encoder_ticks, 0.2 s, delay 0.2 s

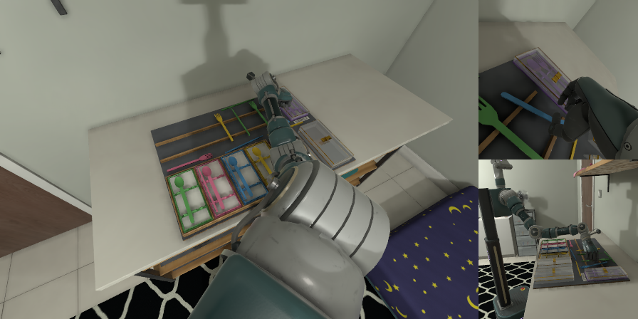R joints 17 40 35 59 -18 -78 64, 345 -751 49, -4 -9 -100, -31 -95 10, 8, tips 17 30 107, 18 62 108, 6 44 74, -10 40 66, -21 39 59. Torso joints 741. Base. Head -56 55. Camera 93 -66 656, 32 -47 -82, -83 -56 0
2241,2507,2444,2724,1845,1158,2774,8,17,30,107,18,62,108,6,44,74,-10,40,66,-21,39,59,741,0,0,2048,1414,2674

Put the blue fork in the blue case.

2234,2500,2457,2731,1879,1161,2737,8,17,30,107,18,63,108,6,43,75,-10,40,65,-21,38,60,741,0,0,2048,1416,2674
